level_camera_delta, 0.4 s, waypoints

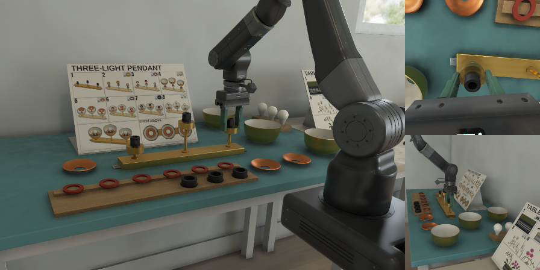R 112 324 1186, 0 100 0, -79 0 -62, 51. Base. Camera 416, 2 29 96, 100 -6 0

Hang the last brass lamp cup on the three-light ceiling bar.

R500501500500500500515 B500500500
